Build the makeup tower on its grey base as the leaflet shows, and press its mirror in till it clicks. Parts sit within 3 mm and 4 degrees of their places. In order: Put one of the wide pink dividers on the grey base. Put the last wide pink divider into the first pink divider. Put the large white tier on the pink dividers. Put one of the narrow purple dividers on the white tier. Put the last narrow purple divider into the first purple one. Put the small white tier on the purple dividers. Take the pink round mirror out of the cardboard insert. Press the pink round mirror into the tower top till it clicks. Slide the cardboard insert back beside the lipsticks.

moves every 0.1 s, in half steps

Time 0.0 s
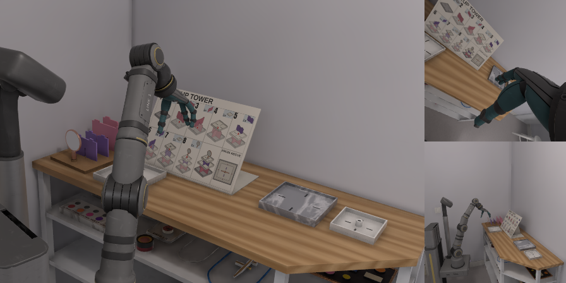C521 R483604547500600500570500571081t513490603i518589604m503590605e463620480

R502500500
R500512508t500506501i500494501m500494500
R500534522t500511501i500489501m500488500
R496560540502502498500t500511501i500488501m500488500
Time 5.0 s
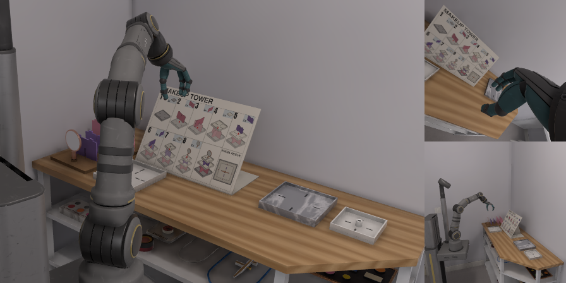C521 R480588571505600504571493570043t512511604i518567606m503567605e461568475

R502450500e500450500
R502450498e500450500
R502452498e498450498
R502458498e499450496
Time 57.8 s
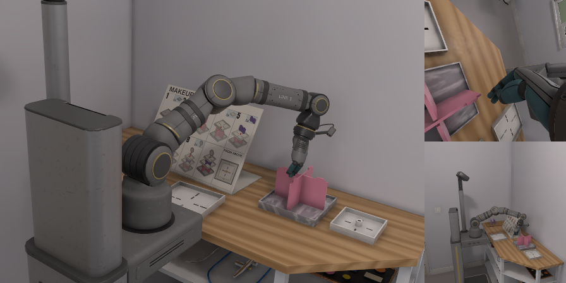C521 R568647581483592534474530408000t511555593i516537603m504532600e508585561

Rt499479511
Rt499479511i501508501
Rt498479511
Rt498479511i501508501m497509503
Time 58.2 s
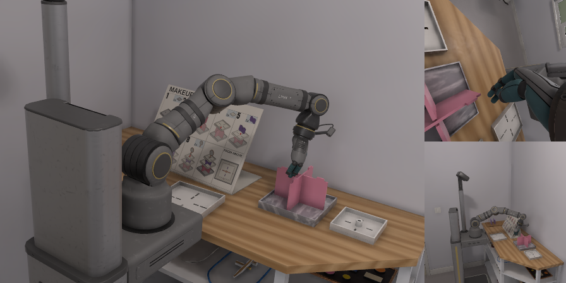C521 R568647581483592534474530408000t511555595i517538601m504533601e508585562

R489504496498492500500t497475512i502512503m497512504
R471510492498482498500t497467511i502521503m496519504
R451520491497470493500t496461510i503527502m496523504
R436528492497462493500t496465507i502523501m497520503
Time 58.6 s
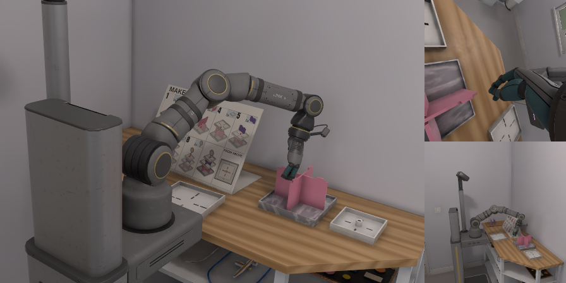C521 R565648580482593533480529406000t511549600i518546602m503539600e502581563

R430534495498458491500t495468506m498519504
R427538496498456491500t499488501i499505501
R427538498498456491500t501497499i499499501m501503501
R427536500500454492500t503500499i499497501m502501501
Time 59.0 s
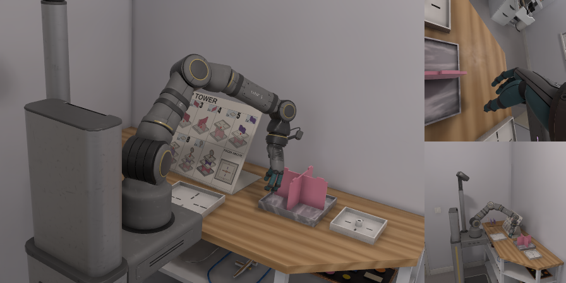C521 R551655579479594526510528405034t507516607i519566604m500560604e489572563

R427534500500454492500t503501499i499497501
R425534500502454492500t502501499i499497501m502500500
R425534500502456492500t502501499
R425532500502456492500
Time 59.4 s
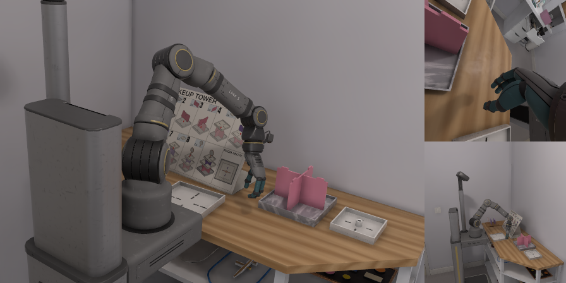C521 R537662579477595520538528412031t510518606i518562605m503560605e479566560

R423528498504456491500i500499500
R423526496503456493500i500499500
R422526493505456493500t501500499i500499500
R424526492505456493500i500499500m500499500
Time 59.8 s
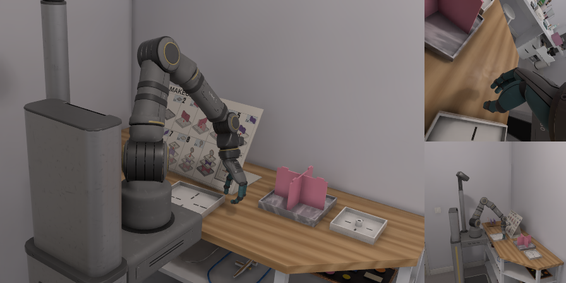C521 R523667578478596516562527427030t511519605i518561605m503560605e470560554

R425522488505456493500
R431520487505460495500t501500500i499499500
R443516487505466497500
R459514490504474499500
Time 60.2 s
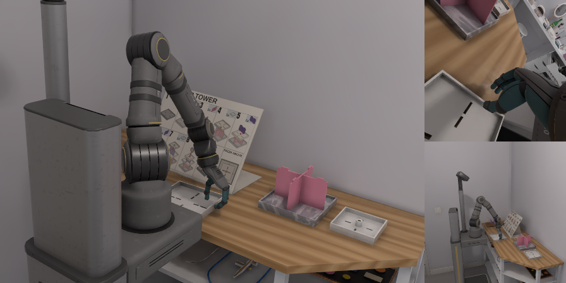C521 R510671576478597513580526446029t512519604i518560605m503559605e465557547

R477508494
R491504496
R500500498500500500500
hold
hold
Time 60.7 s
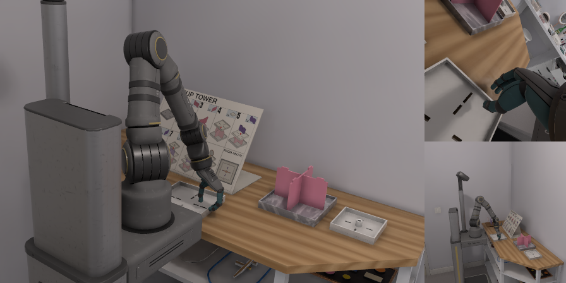C521 R507672575477597513583526451028t512519605i517560605m503559605e464556546

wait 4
R502500500
R504500501
hold
hold
hold
R502514502t500505500i500496500m501496500
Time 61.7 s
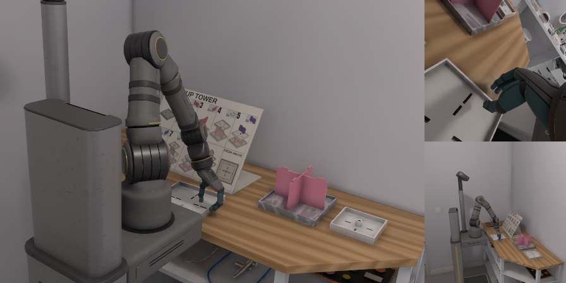C521 R508672575477596513583526451028t512519605i517560605m503559605e464556546

R504528503
R504536503t500505500m500496500
R502530502t500504500i500496500m500496500
R502518500t500504500i500496500m500496500
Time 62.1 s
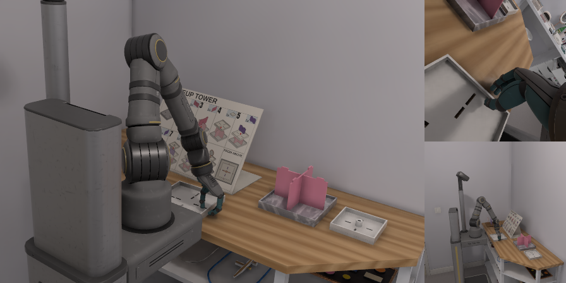C521 R508677575477597513583526451018t513524605i517556605m503555605e463559552

Rt500504500m500496500
Rt500504500i500496500m500496500
R500500500t500505500i500496500m500496500
Rt500505500i500496500m500496500
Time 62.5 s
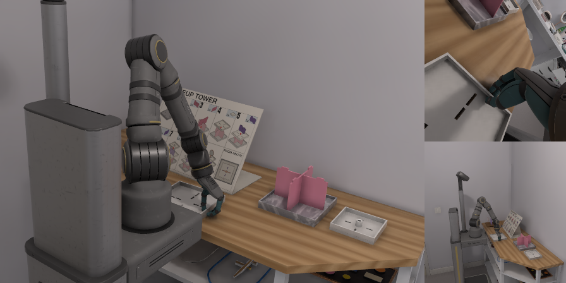C521 R508678575477597513583526451009t513529605i517551605m504550605e463560553

Rt500505500i500496500m500496500
Ri501496500m500496500
Rt500500499i501496500m500495500
Ri500495500m500501500
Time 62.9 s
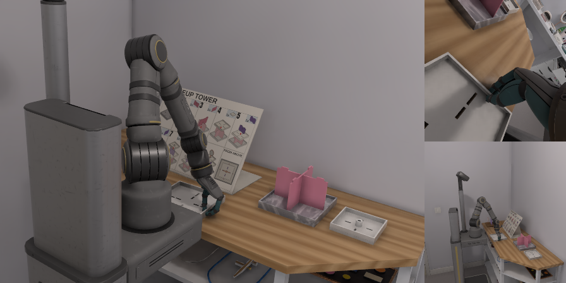C521 R508678575477597513583526451002t513531605i518547605m503546606e463560553

Rt500503499i500498500m500499499
Rt502520493i499491496m500495497
R502498500t505535482i498481489m501488494
R502486500t507542471i498474483m501485492
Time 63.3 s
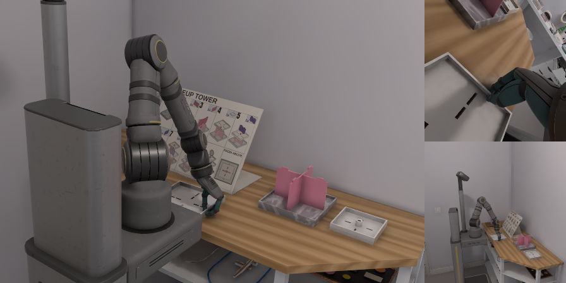C521 R508678575477597513583526451000t513533604i518545605m504545605e463560553

R502472500
R502454500m499485491
R502446500
R502444500
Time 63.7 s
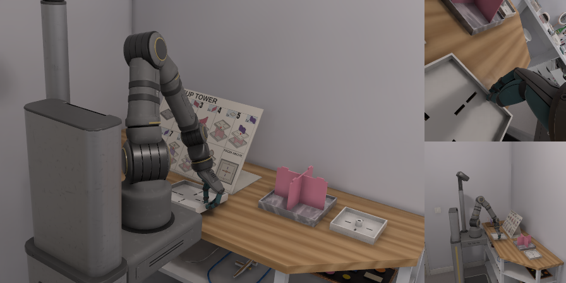C521 R508672576478597513583526451000t514534604i517544605m504544604e464556546

R502454498
R502470498
hold
hold
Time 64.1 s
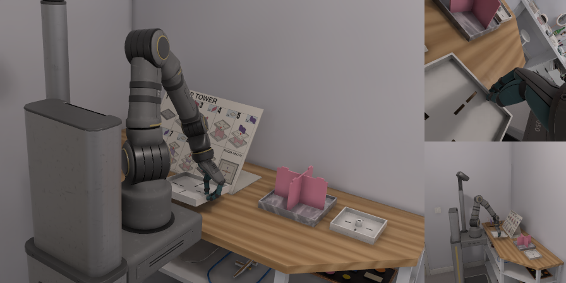C521 R508666575478597513583526451000t514534604i517544605m504545604e466554539

hold
hold
hold
R522482502
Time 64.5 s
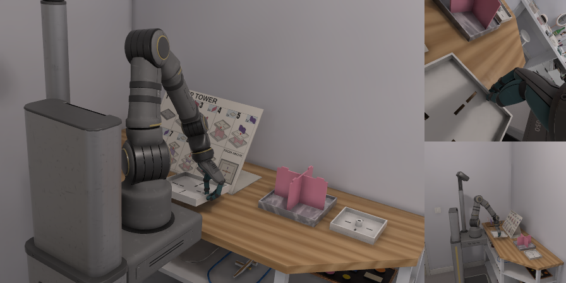C521 R508666575478597513583526451000t514534604i517544605m504544604e466554539

R546464503502500500500
R577444504504500501500
R593432504
R601424503504498499500t504540472m500486492
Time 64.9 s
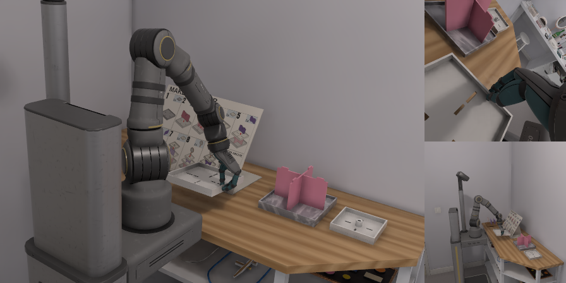C521 R521656576478597514583526451000t514534604i517544605m504544604e469553536

R603418503
R603418503504500499500
R603416503504500499500
R603416505
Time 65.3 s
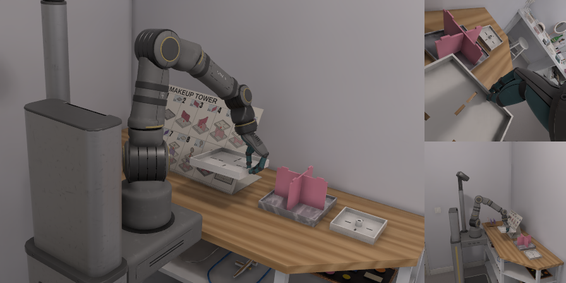C521 R540641577479597515584526452000t513534604i517544605m504544604e472553535

R603414505504500499500
R605416506504500501500
R605420506506500501500
R609424507504498499500
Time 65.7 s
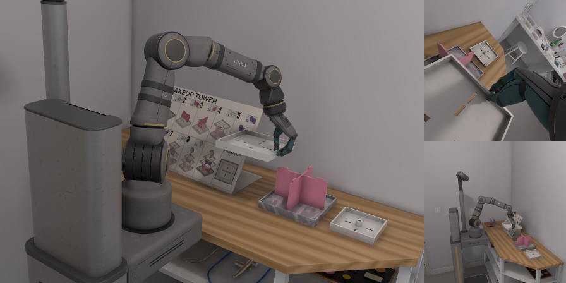C521 R558626578479596517584527453000t513534604i517544605m504544604e477555543

R613430507504498499500
R618444510504500499500
R622466511506500499500
R620504513
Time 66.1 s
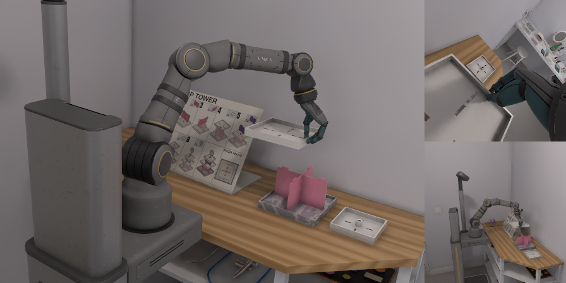C521 R577618579479596518584527453000t513534604i517544605m504544604e490564552

R610542513
R585582512504498499500
R561604510507500497500
R534608504
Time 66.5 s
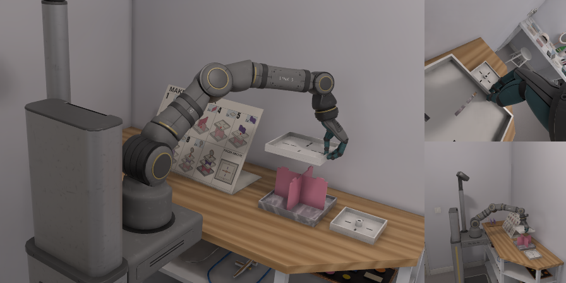C521 R594632581480596520585528455000t513534604i517544605m504544604e505576556

R516598501
R506578501502500498500
R502558500
R500530502
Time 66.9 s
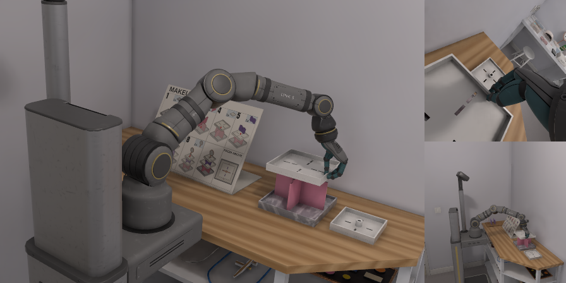C521 R596646582480596521585527455000t513534604i517544605m504544604e507580558

R498512500
hold
hold
hold
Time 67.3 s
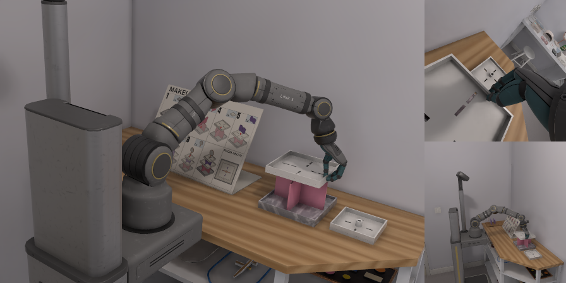C521 R596647582481596521585527455000t513534604i517544605m504544604e507581559

hold
R500498500504500503500
hold
hold
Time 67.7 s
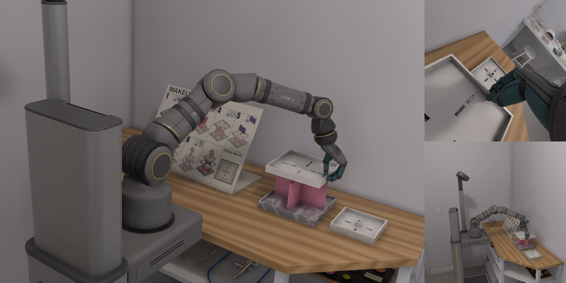C521 R596647582480596522585528455000t513534604i517544605m504544604e507581558

hold
hold
hold
R498498500
hold
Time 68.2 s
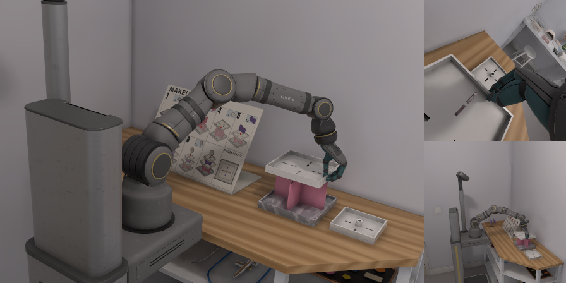C521 R596647582480595522585528455000t513534604i517544605m504544604e507581558

R498496500
Rt504540472i498475484
hold
hold
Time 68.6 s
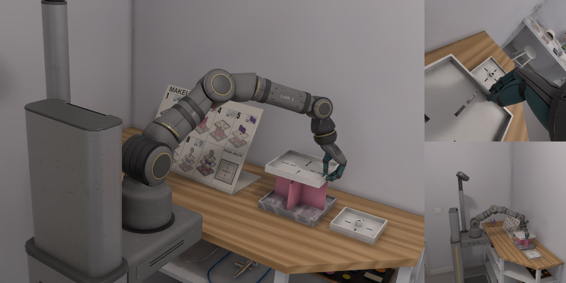C521 R595647582480595522585528455000t513534604i518544605m504545604e507580558

R502506502502500498500
R501512504
R501516504502500498500
R502514502
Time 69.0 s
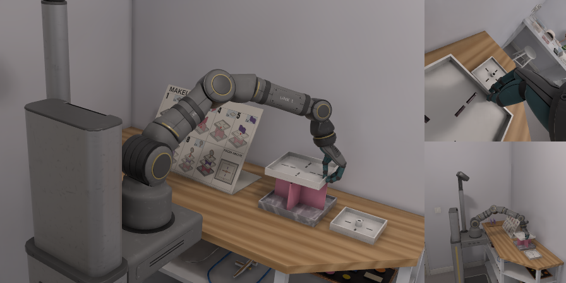C521 R596649582481596523585527455000t513534604i518544605m504544604e507581559

hold
hold
hold
hold
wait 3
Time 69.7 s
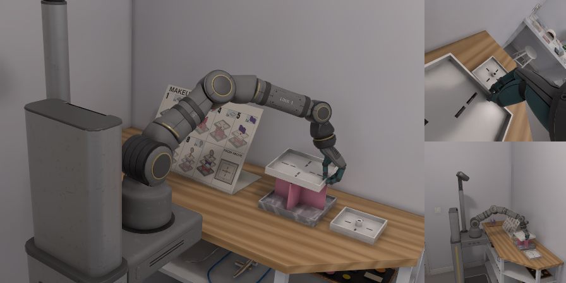C521 R596650583481595523585528455000t513534604i518544605m504544604e507581559

R500494502493502497500
R500488502485504495500
R499488504485506495500
R500496502
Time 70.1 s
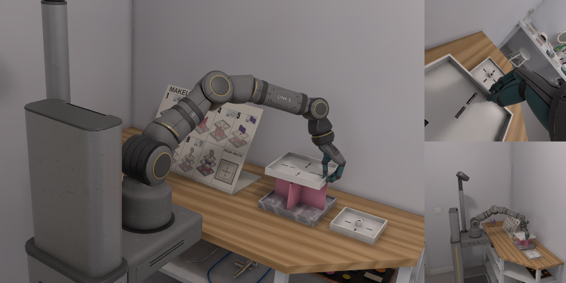C521 R596649583484597516585522451000t513534604i518544605m504545605e506583561

R500500500
R500502498
R500502500500502500500
hold
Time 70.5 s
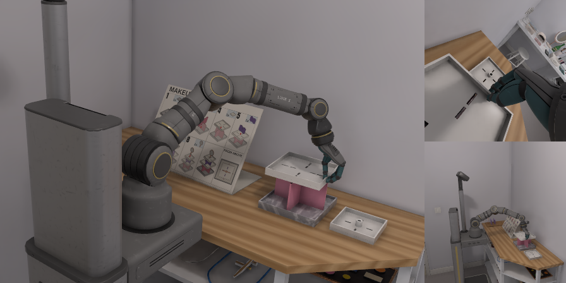C521 R596649583485598516584521451000t512534604i518544605m504545605e506583561

R500502500
hold
hold
R500502500
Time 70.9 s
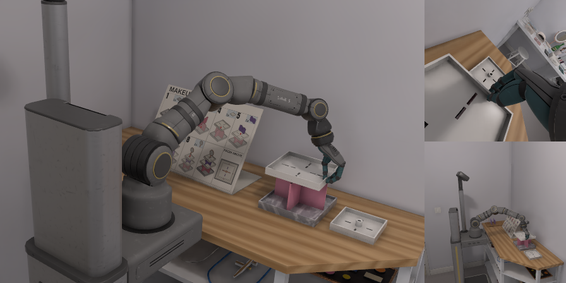C521 R596649583485598516584521450000t512534604i518544605m504545605e506583562

hold
R500502500
R500502498
hold
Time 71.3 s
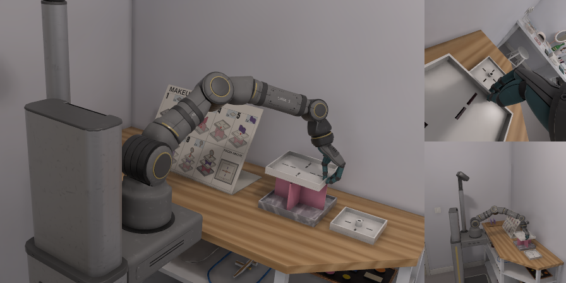C521 R596650583485598516584521450000t512534604i518544605m504545605e506583562

hold
hold
R500498500
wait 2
R498496500497500495500
R498494502496502491500
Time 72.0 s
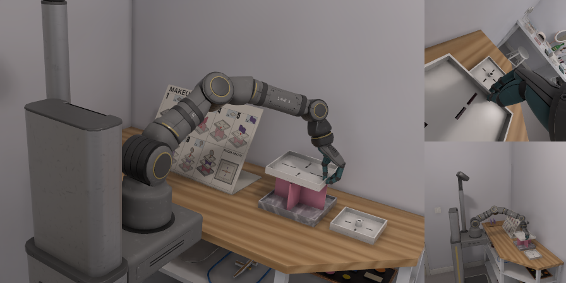C521 R596650583485598515584521450000t512534604i518544605m504545605e506583562

R498494502496502491500
hold
hold
R500500500500502500500
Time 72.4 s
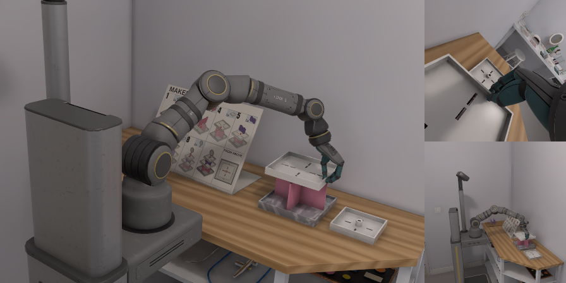C521 R596649583489598514584516449000t512534604i518544605m504545605e504583563

hold
R500500500500502500500
hold
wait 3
R500502500500498500500t505539473m501485491
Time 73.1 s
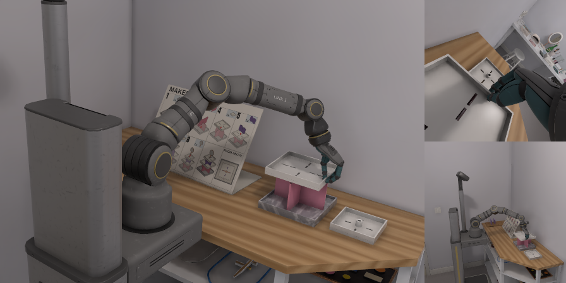C521 R596649583489599514584516448000t512534604i518544605m504545605e504583563

hold
hold
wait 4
R500500500500502500500
R500500500500504500500
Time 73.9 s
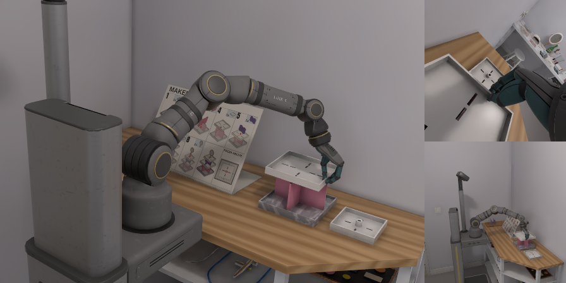C521 R596650583489599513584516448000t512534604i518544605m503545605e504583563

R500500500500504500500
R498500498500504500500
R498500498500504500500
R500500500500504500500
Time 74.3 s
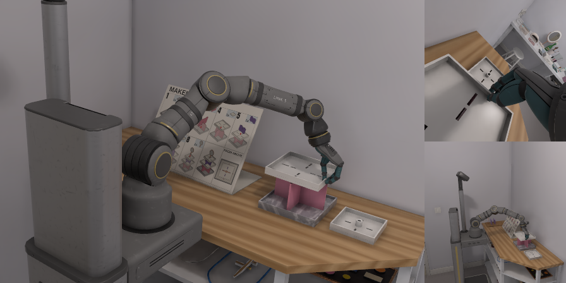C521 R595650583490599513583516446000t512534604i518544605m503545605e504584564

R500500500500504500500
hold
hold
R500498500502502500500
hold
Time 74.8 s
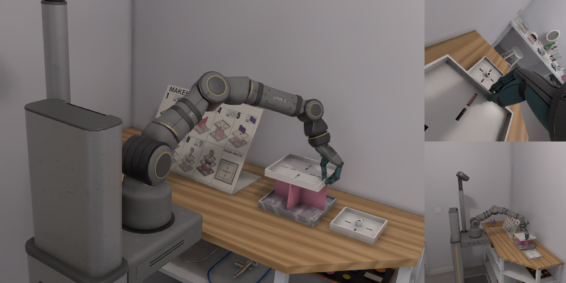C521 R595650583490599513582516445000t512534604i518544605m503545605e504584564

hold
hold
R500502498500500500500t502522490i499487494m501492496
R500504498t501500500i500499500m500499500
Rt500499500i499501500m500501500
